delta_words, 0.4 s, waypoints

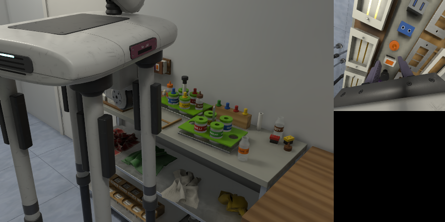R -307 638 1768, 1 100 -1, 11 1 99, 46. Base. Camera 709, 1 42 91, 100 -2 0

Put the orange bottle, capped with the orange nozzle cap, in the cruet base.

R left 24 down 13 away 23 cw 1 B500500500
